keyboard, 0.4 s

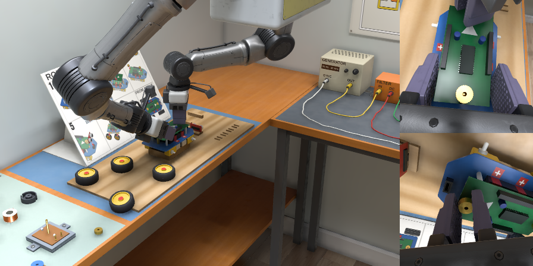R -68 725 1578, 0 100 0, -5 0 -100, 16. L -121 731 1503, 47 57 67, 82 0 -57, 63. Base. Camera 1672, 0 44 90, 100 1 0

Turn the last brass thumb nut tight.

R> w1 e44 x16 L> x15
